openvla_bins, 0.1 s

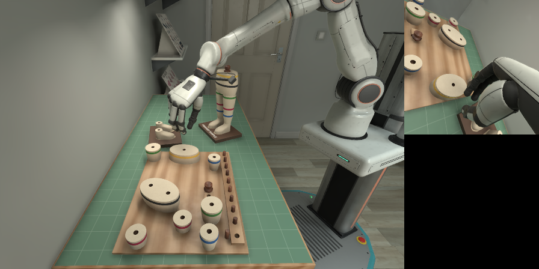R -64 -30 812, -12 80 58, -68 36 -64, 20, tips 21 45 176, 33 87 178, 9 87 178, -14 57 93, -30 55 84. Base. Camera 492, 1 -87 -50

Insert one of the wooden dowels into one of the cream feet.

135 131 124 125 134 130 24 128 127 128 128 129 128 128 128 128 128 128 129 128 128 128 128 128 128
